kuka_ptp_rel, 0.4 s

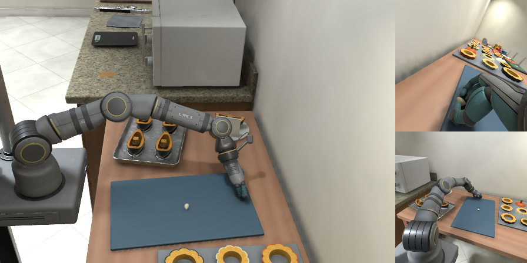R joints -20 68 -40 48 -5 57 111, 686 -73 870, 39 -3 -92, -7 -100 0, 9, tips 15 24 91, 15 54 92, 5 37 62. Torso joints 502. Base. Camera 412 -975 1746, 10 81 -58, 99 -9 5

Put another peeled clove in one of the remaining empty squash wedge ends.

PTP_REL {A1 -0.13, A2 -0.06, A3 -0.03, A4 0.39, A5 -0.02, A6 -0.26, A7 0.09}
GRIP(2.1)
SET_thumb({thumb_x -0.1, thumb_y 2.8, thumb_z 0.1})
SET_index({index_x 1.0, index_y -5.9, index_z 0.2})
